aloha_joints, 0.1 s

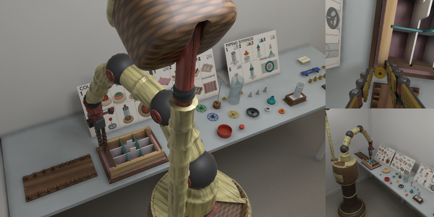R joints 6 38 35 73 1 34 -83, 663 -69 100, 0 1 -100, -97 24 0, 30. Torso joints 423. Base. Camera -242 515 1317, 46 -55 -69, -77 -64 0
[0.113, 0.658, 0.609, 1.273, 0.011, 0.600, -1.446, 0.23, 0.423, 0.000, 0.000, 0.000]

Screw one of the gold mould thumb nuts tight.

[0.113, 0.655, 0.611, 1.275, 0.017, 0.596, -2.018, 0.23, 0.423, 0.000, 0.000, 0.000]
